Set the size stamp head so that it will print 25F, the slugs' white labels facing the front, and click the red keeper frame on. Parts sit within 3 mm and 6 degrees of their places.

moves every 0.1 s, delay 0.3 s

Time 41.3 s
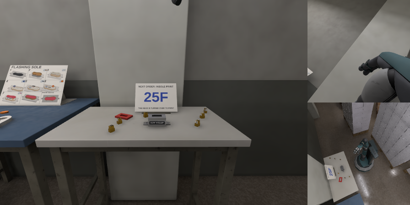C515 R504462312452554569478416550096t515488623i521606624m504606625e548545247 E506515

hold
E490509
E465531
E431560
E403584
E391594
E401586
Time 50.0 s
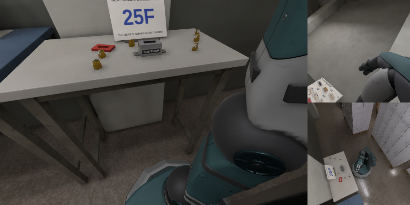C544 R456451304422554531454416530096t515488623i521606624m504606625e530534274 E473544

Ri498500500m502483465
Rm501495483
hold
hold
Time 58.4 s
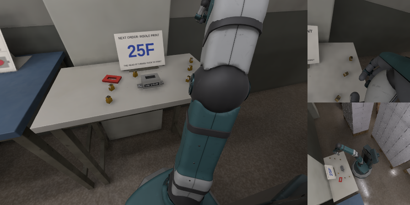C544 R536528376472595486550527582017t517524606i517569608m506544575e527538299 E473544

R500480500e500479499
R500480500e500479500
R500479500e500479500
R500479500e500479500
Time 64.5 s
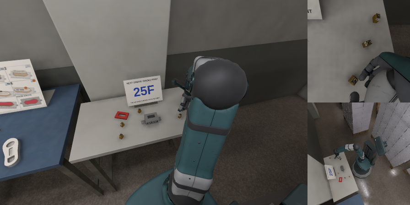C544 R536637373465580451546560565015t517526608i517569608m506544575e528537301 E473544

Rt500501504
Rt499499504
Rt499498504
Rt499497505
Rt499497504
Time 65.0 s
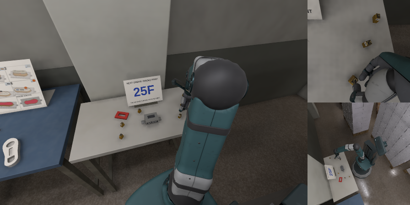C544 R536637373465580451546560565002t517540619i517569608m506544575e528537301 E473544

Rt500497504
Rt500497503
Rt499497503
R500501500t499497502
R500504500t499498502
R500508500t500498502
R500512501
R500515501t500498501
R500514500t499498501
R500511500t499498501
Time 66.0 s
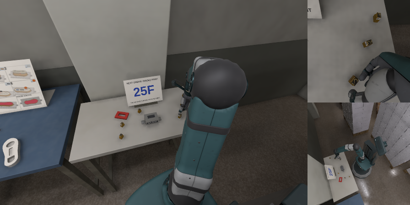C544 R536639373465580450546560565005t516536623i517569608m506544575e528537302 E473544

hold
R500502500
hold
hold
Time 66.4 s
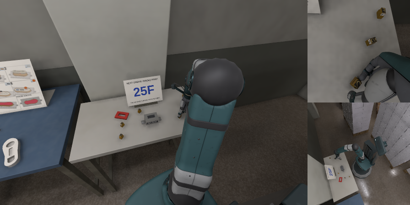C544 R536645373465580450546560565008t515533624i517569608m506544575e529538304 E473544

Rt500487500
Rt500502500
Rt503520495
hold
Rt502516496
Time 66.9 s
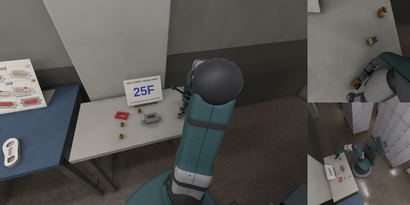C544 R536645373465580451546560565014t515527625i517569608m506544575e529538305 E473544

Rt501512496
Rt501515493
hold
Rt502513494
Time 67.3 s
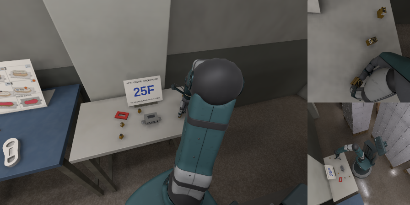C544 R536645373465580451546560565000t517545622i517570608m506544575e529538305 E473544

hold
hold
R500496500
R500488500
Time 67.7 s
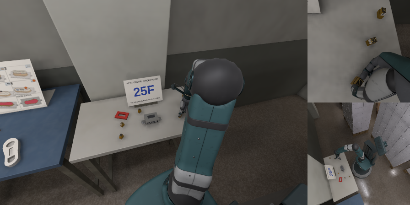C544 R536645373465580451546560565000t516548621i517572608m506544575e529538305 E473544

R499475500
R497465499500498500500
R486462497502491500500
R473466495504482499500
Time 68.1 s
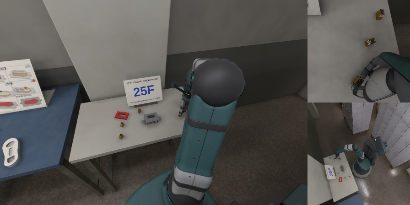C544 R536641373465580451546560565000t517550620i516574609m506544575e528538303 E473544

R457479492505471499500
R447492490506464498500
R442499489507460498500
R443500489508460498500
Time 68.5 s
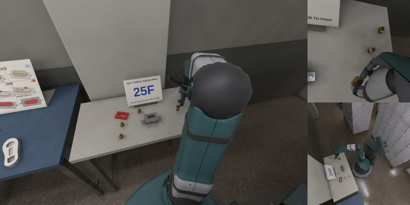C544 R528627371475582449534557575000t517550620i516575609m506544575e526535294 E473544

R448503490507465498500
R457507492506472499500
R471511495503482499500
R485512497502491500500
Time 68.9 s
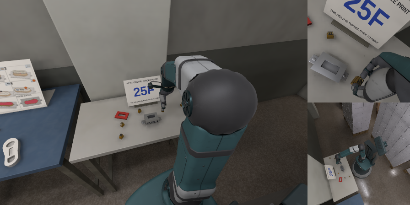C544 R507627367506588452488548587000t517550620i516575609m506544575e522534286 E473544

R493509498
R497503499
hold
hold
